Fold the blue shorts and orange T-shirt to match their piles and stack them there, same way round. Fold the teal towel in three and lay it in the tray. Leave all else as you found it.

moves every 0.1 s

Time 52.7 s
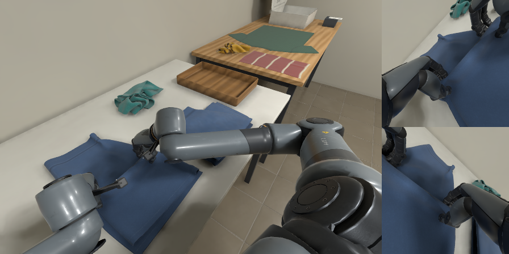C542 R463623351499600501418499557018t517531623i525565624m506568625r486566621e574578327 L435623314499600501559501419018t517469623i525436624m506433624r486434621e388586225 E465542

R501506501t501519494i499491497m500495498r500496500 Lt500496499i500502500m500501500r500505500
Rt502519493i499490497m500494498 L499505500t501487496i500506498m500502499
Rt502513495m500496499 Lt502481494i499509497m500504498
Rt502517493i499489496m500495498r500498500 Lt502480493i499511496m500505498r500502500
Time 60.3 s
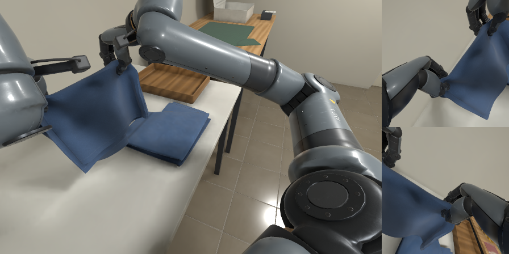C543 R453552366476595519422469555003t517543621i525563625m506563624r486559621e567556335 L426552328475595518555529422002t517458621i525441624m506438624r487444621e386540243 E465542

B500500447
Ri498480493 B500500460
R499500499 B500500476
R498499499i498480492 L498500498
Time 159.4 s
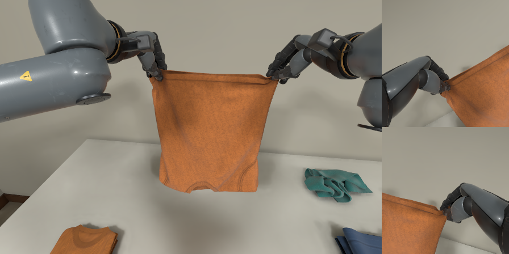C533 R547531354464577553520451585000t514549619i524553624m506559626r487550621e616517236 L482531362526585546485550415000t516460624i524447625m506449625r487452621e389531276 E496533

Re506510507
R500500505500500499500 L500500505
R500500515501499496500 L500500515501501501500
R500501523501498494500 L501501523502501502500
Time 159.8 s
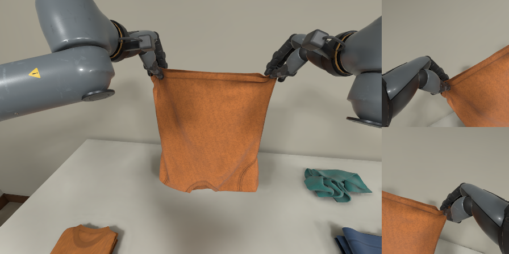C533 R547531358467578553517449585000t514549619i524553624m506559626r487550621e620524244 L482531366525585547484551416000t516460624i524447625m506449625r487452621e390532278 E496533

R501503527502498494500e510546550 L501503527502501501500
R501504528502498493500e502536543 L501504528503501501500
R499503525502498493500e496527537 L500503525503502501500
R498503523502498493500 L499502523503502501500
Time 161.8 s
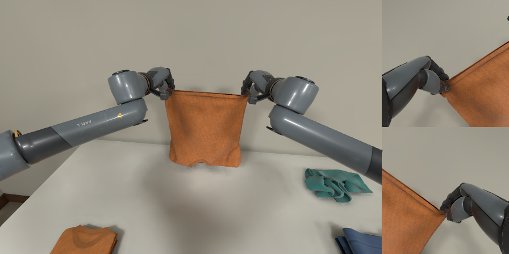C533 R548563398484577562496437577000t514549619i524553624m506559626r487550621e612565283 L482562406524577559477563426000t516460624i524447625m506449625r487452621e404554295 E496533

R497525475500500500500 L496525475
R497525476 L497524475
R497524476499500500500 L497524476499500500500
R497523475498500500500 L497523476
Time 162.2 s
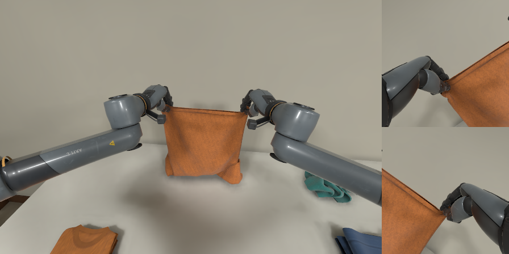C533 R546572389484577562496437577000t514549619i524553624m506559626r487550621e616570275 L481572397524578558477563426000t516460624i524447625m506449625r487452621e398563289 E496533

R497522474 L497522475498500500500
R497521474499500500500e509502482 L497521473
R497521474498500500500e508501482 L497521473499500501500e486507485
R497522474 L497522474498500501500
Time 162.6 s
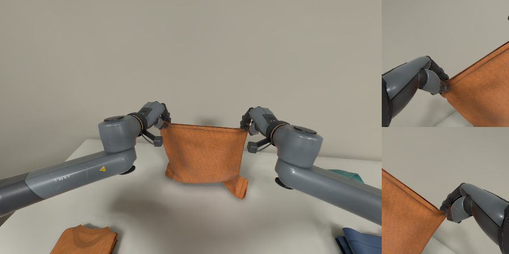C533 R545583376483578560496439579000t514549619i524553624m506559626r487550621e619572268 L479583384524579557477561425000t516460624i524447625m506449625r487452621e392568282 E496533

R497522474499500500500 L497522474
R498522474499500500500 L497522474
R497522474498500500500 L497522474499500500500
R497521474 L497522474
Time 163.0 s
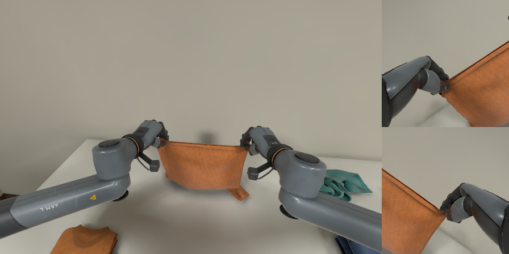C533 R544592366483579559496440580000t514549619i524553624m506559626r487550621e621575259 L478592374524580556477560424000t516460624i524447625m506449625r487452621e387573275 E496533

R497521474e504504482 L497521474499500500500
R497522474499500500500 L497521474
R497522474 L498522474498501500500e492505484
R497522474499500500500 L498522474
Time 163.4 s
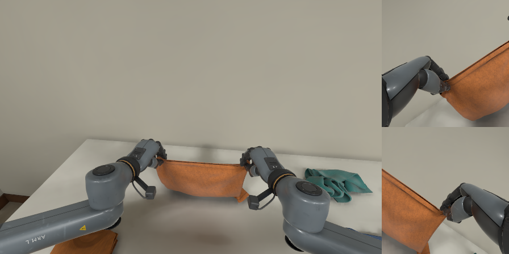C533 R542601354483580558496441580000t514549619i524553624m506559626r487550621e623578251 L477601362524580554477559423000t516460624i524447625m506449625r487452621e384577267 E496533

R497521475 L497521475499500501500
R497521475499500500500 L497521475
R497522475e500504483 L497521475499500500500
R497522476499500500500e500504483 L497522475
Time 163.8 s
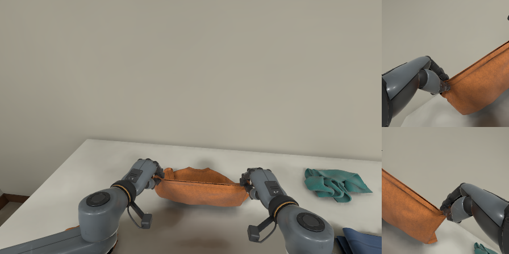C533 R541612342483580557497441581000t514549619i524553624m506559626r487550621e623582243 L475612350524581553477558422000t516460624i524447625m506449625r487452621e381581259 E496533

R498521477 L497522476499500500500
R497522477499500500500 L497522477
R497522477 L497521477e497505483
R498521477499500500500 L497521477
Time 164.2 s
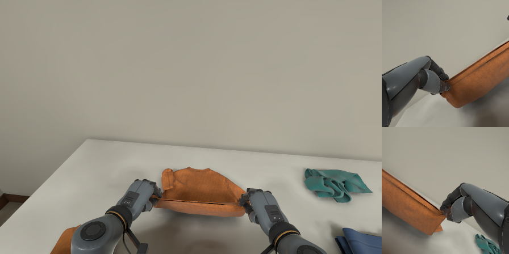C533 R539622331483581557497442581000t514549619i524553624m506559626r487550621e621585234 L474622339524581553477558422000t516460624i524447625m506449625r487452621e379584251 E496533

R498521477 L497521478499500500500
R497521478 L497521478
R497520478e498502486 L498520478
R497520478499500500500 L498520479
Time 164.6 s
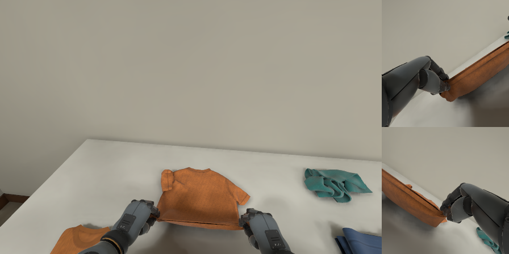C533 R538631321483581556497443582000t514549619i524553624m506559626r487550621e620587227 L473631329524582552477557421000t516460624i524447625m506449625r487452621e379587242 E496533

R498520479 L497519479
R498519479 L497519479e498500487
R498518479 L497519479e499500489
R498519480 L497518480
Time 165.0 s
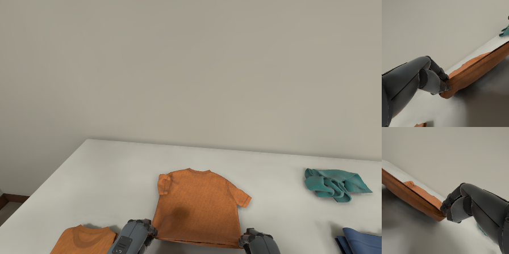C533 R537638313483581556497443582000t514549619i524553624m506559626r487550621e619588221 L472638321524582552477557421000t516460624i524447625m506449625r487452621e378588236 E496533

R497518481 L498518480499500500500
R497518480 L498518481
R498517481 L498517481
R498517481 L498516481
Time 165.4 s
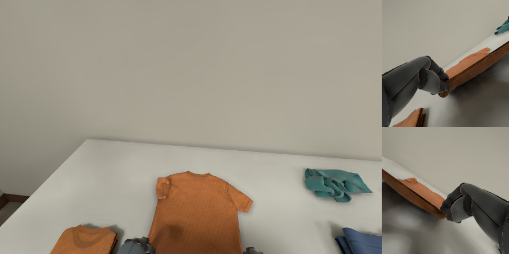C533 R536647303483581556497443582000t514549619i524553624m506559626r487550621e617589216 L471647311524582552477557421000t516460624i524447625m506449625r487452621e379589230 E496533

R498516482 L497516482
R498516482 L497516483
R498516483 L498516482
R499512487 L499513486
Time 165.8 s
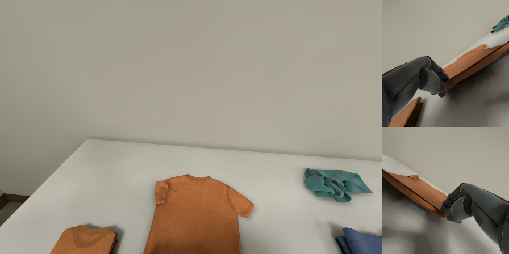C533 R535654296483581556497443582000t514549619i524553624m506559626r487550621e615590213 L470654303524582552477556421000t516460624i524447625m506449625r487452621e379590226 E496533

R499506493 L499506493
hold
hold
hold
R501500500
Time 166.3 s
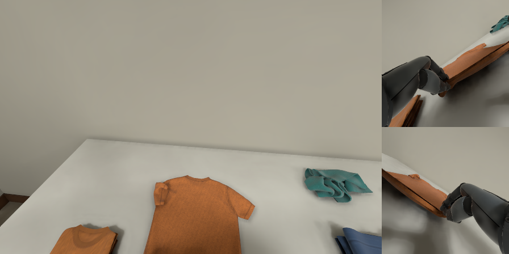C533 R535655295483581555497443582000t514549619i524553624m506559626r487550621e615590212 L469655302524582552477556421000t516460624i524447625m506449625r487452621e379590225 E496533

hold
E500505
E495524
E489552
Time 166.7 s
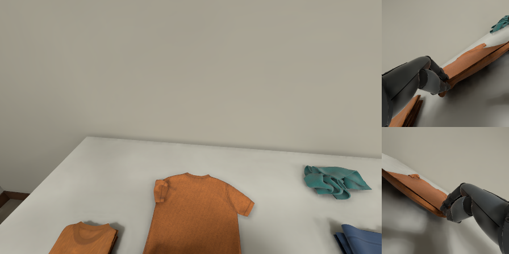C534 R535654295483581555497443582000t514549619i524553624m506559626r487550621e615590212 L469654303524582552477556421000t516460624i524447625m506449625r487452621e379590225 E496534

E484576
E482582
E486565
hold
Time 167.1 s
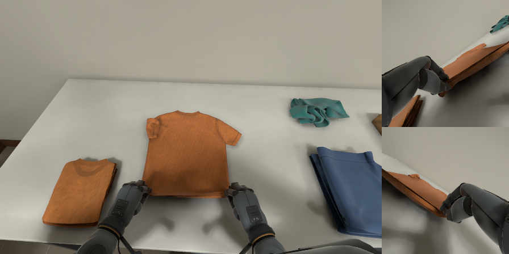C553 R530648301479581554490443582000t514549619i524553624m506559626r487550621e616583225 L464647304520582553483556419000t516460624i524447625m506449625r487452621e380583220 E492553

hold
hold
hold
hold
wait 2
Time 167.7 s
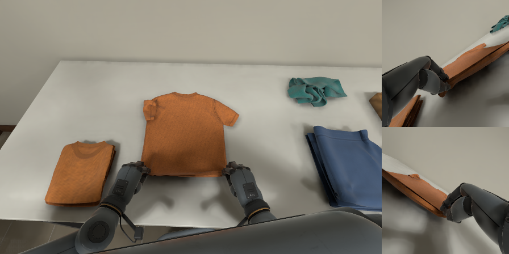C557 R529647303478581554490443582000t514549619i524553624m506559626r487550621e616582228 L463646305519582554484556419000t516460624i524447625m506449625r487452621e380582220 E491556

R500502498 L500502499
R500504497499499500500 L500504498
R500504496 L500505498499500501500
R500505495499500500500 L500505498
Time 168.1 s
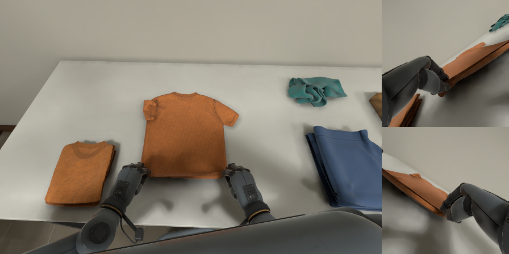C557 R529648302478582553489444582000t514549619i524553624m506559626r487550621e616582228 L463648304519583553483556419000t516460624i524447625m506449625r487452621e380583219 E491556

R500505494 L500505497499500500500
R500505494499500500500 L500505497
R501505495 L500505497499500500500e499499503
R501506495499500500500 L500505498
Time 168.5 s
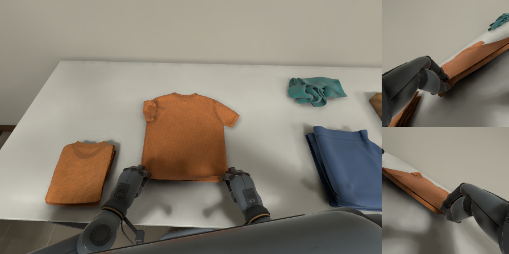C557 R529651299478583552489445583000t514549619i524553624m506559626r487550621e616582227 L463651303519583552483555418000t516460624i524447625m506449625r487452621e380583220 E491556

R500505496 L499504499499500500500
R500504496499499500500 L499504498
hold
hold
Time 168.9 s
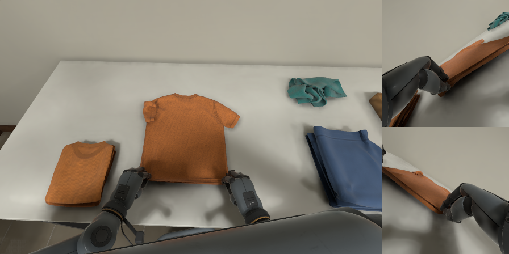C557 R529652298477583551488446583000t514549619i524553624m506559626r487550621e616582227 L463652302519584551483554418000t516460624i524447625m506449625r487452621e380583220 E491556

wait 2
R500500500t506520489i499484492
Rt505511495i499490495m500490495r500502500
Rt503496502i500500499m500496497r499506500
Rt502487504i500505501m500499498r499508500
Rt503485504i500505501
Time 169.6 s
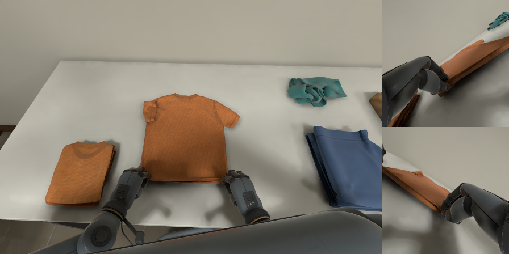C557 R529652298477583551488446583000t515544621i524555624m506559625r487555621e616582227 L463652302519584551483554418000t516460624i524447625m506449625r487452621e380583220 E491556

Rt503487503i500504501
Rt501492501i500505500m500503500r500504500
Rt500497500i500503500
hold
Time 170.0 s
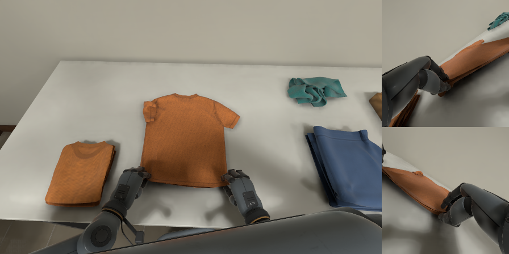C557 R529652298477583551488446583012t517532624i525561625m506560624r486560621e616582227 L463652302519584551483554418000t516460624i524447625m506449625r487452621e380583220 E491556

hold
Rt500497500i500503500m500503500r500503500
hold
hold
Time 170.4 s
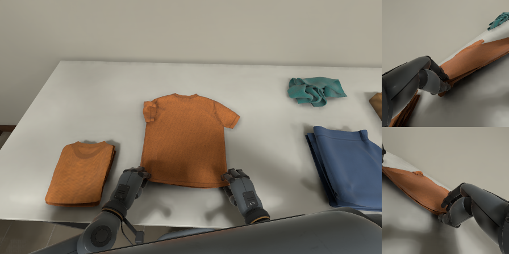C557 R529652298477583551488446583018t517529623i525564625m506564624r486564621e616582227 L463652302519584551483554418000t516460624i524447625m506449625r487452621e380583220 E491556

Rm500501500r500501500
R501500499t500497500i500504500m500504500r500504500
R502498497
R502497494t500497500m500504500r500503500
R503497493t500496500i500504500m500504500r500504500
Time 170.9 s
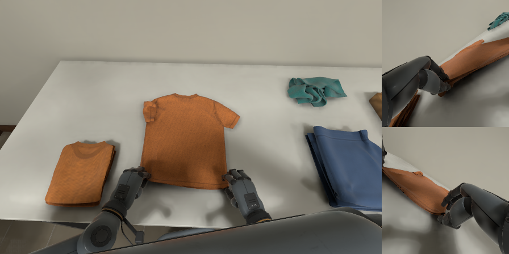C557 R530652296477583551488446583024t517526623i525567625m506568624r486568621e616581226 L463652302519584551483554418000t516460624i524447625m506449625r487452621e380583220 E491556

R503497493
R503497493t500495500i500505500m500505500r500505500
R503497494
hold
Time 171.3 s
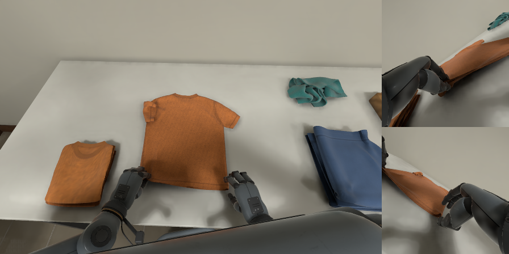C557 R531650293477583550488446583035t517522623i526572625m506573624r485573621e617578226 L463652302519584551483554418000t516460624i524447625m506449625r487452621e380583220 E491556

hold
R500500500
hold
R501497500500500499500t500496500i500504500m500503500r500504500
R505488502500500497500t500495500m500504500
R506482506500499495500
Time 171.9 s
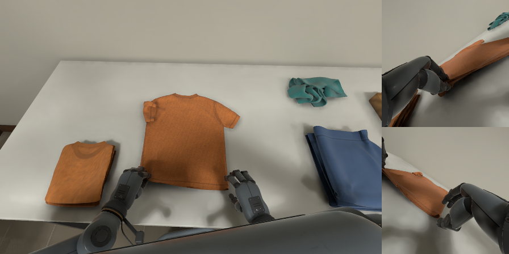C557 R532648293479584551487446583042t517518623i526576625m506576625r485576621e618576226 L463652302519584551483554418000t516460624i524447625m506449625r487452621e380583220 E491556

R502485511500498496500
R496491518500497498500
R491495527500496499500e500509515
R488496533500495499500
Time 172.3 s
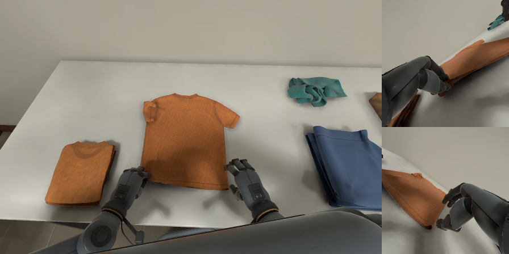C556 R531643301480585550481447583045t517516623i526577625m506578625r485577621e620576230 L463652302519584551483554418000t516460624i524447625m506449625r487452621e380583220 E491556

R486497537500495499500
R484497539500495499500
R483495537500494498500
R483495534499492497500
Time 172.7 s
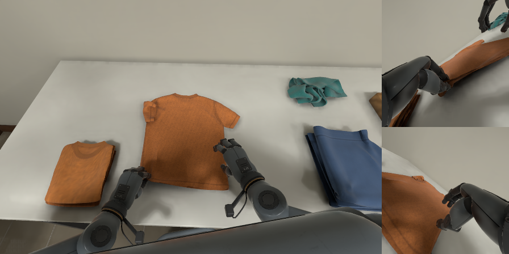C557 R524642318478585548473448581045t517516623i526577625m506578625r485577621e617584238 L463652302519584551483554418000t516460624i524447625m506449625r487452621e380583220 E491556

R482496534498491497500e496510534
R481495534497490497500e496506541
R479495533497490496500e495503544
R478495532497490496500e493500545 L500500500
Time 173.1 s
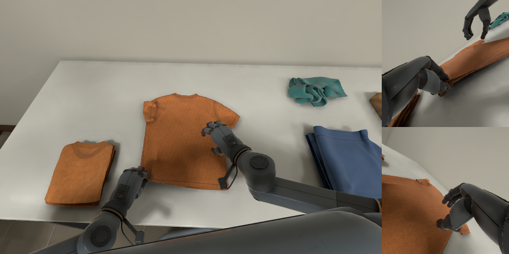C557 R517640331476588542460452578045t517516623i526577625m506578625r485577621e614588255 L463652302519584551483554418000t516460624i524447625m506449625r487452621e380583220 E491556

R477495531497489497500e491496546
R477495530497489497500i500501500r500501500
R477494529496490496500
R476494528495491495500t500499500i500501500m500501500r500501500
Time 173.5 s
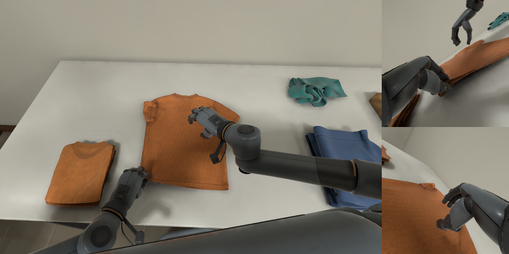C557 R507638344475591533446458573045t517516623i526577625m506578625r485578621e610585276 L463652302519584551483554418000t516460624i524447625m506449625r487452621e380583220 E491556

R475494526495492494500
R474494525495492495500t500499500i500501500m500501500r500501500
R474493523495492495500m500501500
R475493522495492495500t500499500i500502500m500501500r500502500
